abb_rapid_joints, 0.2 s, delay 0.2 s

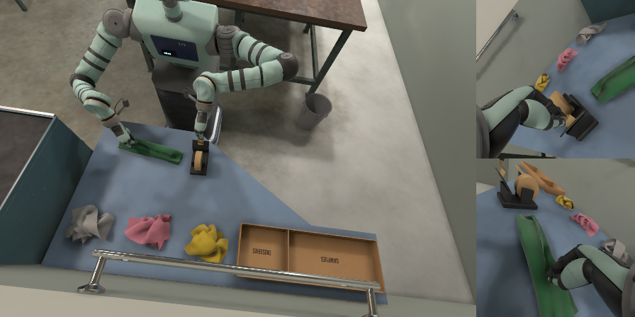R joints 55 42 -25 110 89 -100 59, 542 -105 32, -20 18 -96, 86 50 -9, 0, tips 11 38 103, 18 42 105, 3 42 104. L joints 112 78 -88 133 85 -87 117, 514 176 124, 4 0 -100, -100 -5 -4, 0, tips 11 -35 105, 18 -42 105, 4 -41 106. Torso joints 119. Base. Camera 961 297 875, -44 5 -90, -12 99 11
T_ROB_R: MoveAbsJ [55.0,41.6,-24.5,109.7,88.8,-99.9,58.9], vmax, fine, tool0;
T_ROB_R: g_MoveTo 0.0;
T_ROB_R: Set_thumb [11.5,38.4,103.2];
T_ROB_R: Set_index [18.0,42.5,105.0];
T_ROB_R: Set_middle [3.3,42.2,103.7];
T_ROB_L: MoveAbsJ [112.5,78.2,-88.3,133.2,84.9,-87.3,116.5], vmax, fine, tool0;
T_ROB_L: g_MoveTo 0.0;
T_ROB_L: Set_thumb [11.3,-34.7,105.1];
T_ROB_L: Set_index [17.9,-42.0,105.5];
T_ROB_L: Set_middle [3.6,-41.1,105.8];
Set_torso [119.1];
Set_base [0.0,0.0,0.0];

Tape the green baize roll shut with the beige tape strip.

T_ROB_R: MoveAbsJ [55.0,41.6,-24.5,109.8,88.9,-99.9,58.9], vmax, fine, tool0;
T_ROB_R: g_MoveTo 0.2;
T_ROB_R: Set_thumb [13.9,47.5,99.6];
T_ROB_R: Set_index [16.9,34.7,101.6];
T_ROB_R: Set_middle [3.5,40.0,102.7];
T_ROB_L: MoveAbsJ [115.4,77.8,-89.8,130.5,86.4,-85.6,114.0], vmax, fine, tool0;
T_ROB_L: Set_thumb [13.9,-51.2,98.7];
T_ROB_L: Set_index [16.5,-31.0,100.8];
T_ROB_L: Set_middle [4.0,-35.1,102.3];
Set_torso [118.0];
